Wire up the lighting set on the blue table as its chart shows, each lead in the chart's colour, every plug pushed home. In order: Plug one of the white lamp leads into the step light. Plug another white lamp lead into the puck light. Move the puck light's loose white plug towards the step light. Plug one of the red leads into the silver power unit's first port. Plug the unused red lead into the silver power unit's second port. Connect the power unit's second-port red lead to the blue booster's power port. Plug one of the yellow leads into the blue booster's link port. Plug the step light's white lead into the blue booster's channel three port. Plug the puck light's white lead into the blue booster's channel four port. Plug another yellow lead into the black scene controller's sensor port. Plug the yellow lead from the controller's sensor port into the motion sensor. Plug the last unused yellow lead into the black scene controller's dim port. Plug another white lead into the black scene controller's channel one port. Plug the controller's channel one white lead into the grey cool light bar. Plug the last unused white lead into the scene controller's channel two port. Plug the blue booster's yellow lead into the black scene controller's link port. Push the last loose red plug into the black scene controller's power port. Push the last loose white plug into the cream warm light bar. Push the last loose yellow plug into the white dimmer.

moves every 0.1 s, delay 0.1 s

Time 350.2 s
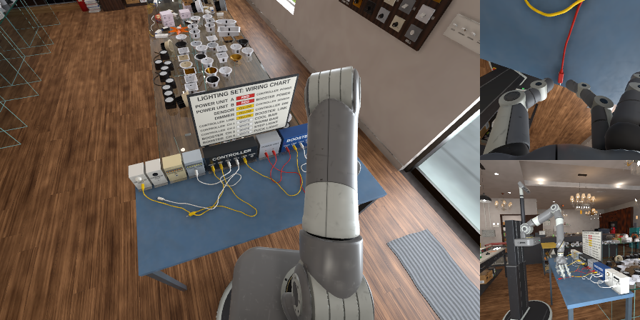C554 R594729355500600494582503557022t500476676i530625657m500521677r470625657e550572345 E505554

R499516501
R500516501501501500500e505513506
R501512500e504510504
R500507500e503506502
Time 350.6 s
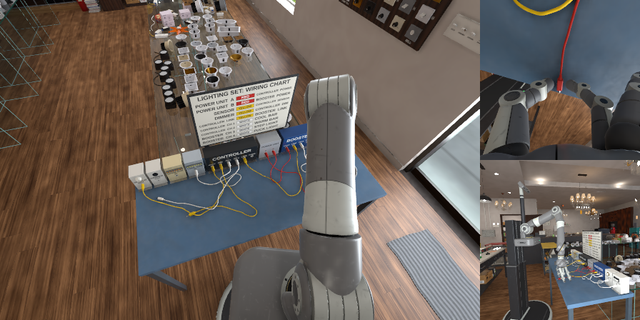C554 R594735355499600495583503555022t500476676i530625657m500521677r470625657e551578348 E505554

R499503500e503502500
R499501500m500501501e502500500
Re501500500
hold
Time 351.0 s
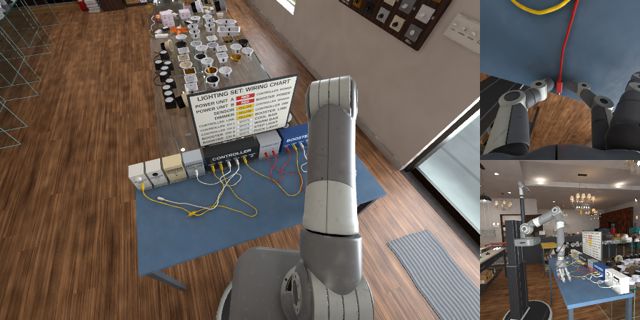C554 R594736356500600495583503555022t500476676i530625657m500521677r470625657e552578348 E505554

Rt500504500m500498501
Rm500497501
Rt500504500m500496500
Rt500504500m500496500
R499502499t500504500m500495500
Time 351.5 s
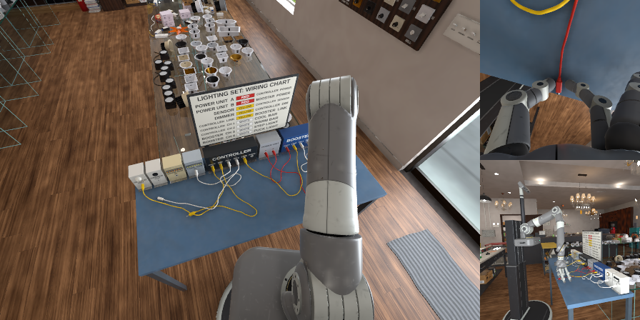C554 R594736356500600495584503555016t500480676i530625657m500519678r470625657e552578348 E505554

Rt500504500
Rt500504500m500496500
Rt500504500m500496500
Rt500503499i500499501m500494498r500499501
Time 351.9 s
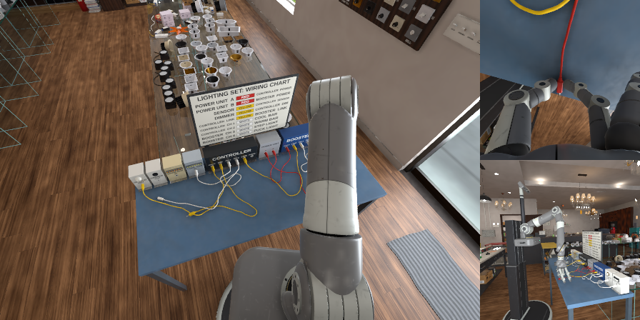C554 R594736356500600496584503555010t500483676i530625657m500516678r470625657e552578348 E505554

Rt500512495i500496503m500481492r500496503
Rt500519490i500492506m500469484r500492507
Rt500521489i500492506m500467482r500492506
Rt500522489i500492506m500467482r500492506
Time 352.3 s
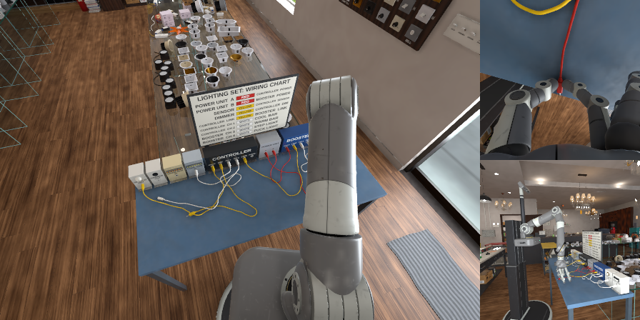C554 R594736356499600495583503555005t500485675i530619662m500513677r470620661e552578348 E505554

Rt500521490i500492506r500492506
Ri500492505r500492505
Ri500492505r500492505
Ri500492505r500492505
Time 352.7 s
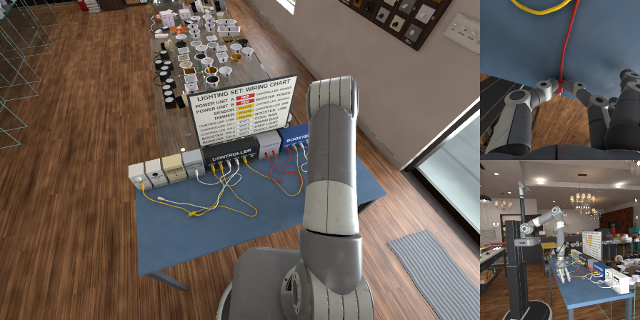C554 R594736356499600495583503555005t500485675i530610668m500513677r470610668e552578348 E505554

R500500500i500492505r500492505
R500494500i500492505r500492505
R500486500i500492504r500494503
R498476500500498499500
